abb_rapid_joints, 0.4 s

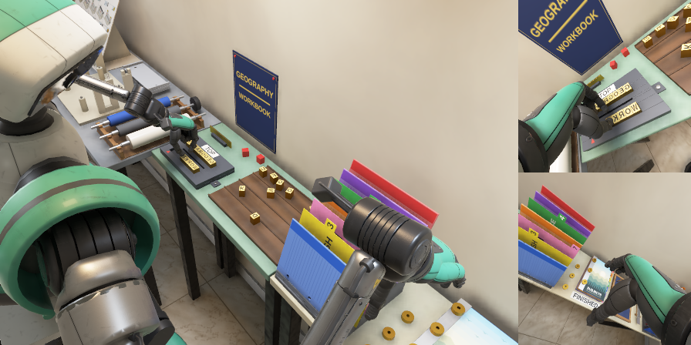R joints -7 64 53 120 75 -97 8, 379 -459 1093, 0 0 -100, 100 0 0, 96, tips 15 -12 123, 21 106 124, 4 106 125, -13 107 122, -28 104 102. L joints 82 89 -101 134 36 -53 69, 410 294 860, 0 0 -100, -100 -7 0, 5, tips 15 -32 123, 16 -61 124, 6 -43 72, -10 -40 64, -21 -39 58. Torso joints 256. Base. Camera 24 -621 1585, 44 63 -64, 82 -58 0
T_ROB_R: MoveAbsJ [-7.5,63.7,52.7,120.0,75.3,-97.0,8.3], vmax, fine, tool0;
T_ROB_R: g_MoveTo 96.0;
T_ROB_R: Set_thumb [14.9,-12.0,123.1];
T_ROB_R: Set_index [21.1,105.6,124.2];
T_ROB_R: Set_middle [3.9,106.3,125.3];
T_ROB_R: Set_ring [-12.5,106.7,121.6];
T_ROB_R: Set_little [-28.2,104.4,102.2];
T_ROB_L: MoveAbsJ [82.3,88.9,-100.6,133.8,36.0,-53.2,68.8], vmax, fine, tool0;
T_ROB_L: g_MoveTo 4.7;
T_ROB_L: Set_thumb [15.4,-32.2,123.1];
T_ROB_L: Set_index [16.0,-60.7,124.1];
T_ROB_L: Set_middle [6.0,-43.0,72.3];
T_ROB_L: Set_ring [-10.1,-40.0,64.2];
T_ROB_L: Set_little [-21.2,-39.0,58.2];
Set_torso [255.7];
Set_base [0.0,0.0,0.0];

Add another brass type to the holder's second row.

T_ROB_R: MoveAbsJ [-7.4,63.7,52.8,120.0,75.4,-97.1,8.3], vmax, fine, tool0;
T_ROB_L: MoveAbsJ [89.8,67.5,-103.6,128.6,37.3,-68.9,84.1], vmax, fine, tool0;
T_ROB_L: g_MoveTo 11.4;
T_ROB_L: Set_thumb [15.4,-28.2,124.1];
T_ROB_L: Set_index [15.0,-65.7,125.1];
T_ROB_L: Set_middle [6.0,-44.0,74.3];
T_ROB_L: Set_ring [-10.1,-40.0,66.2];
T_ROB_L: Set_little [-21.2,-39.0,59.6];
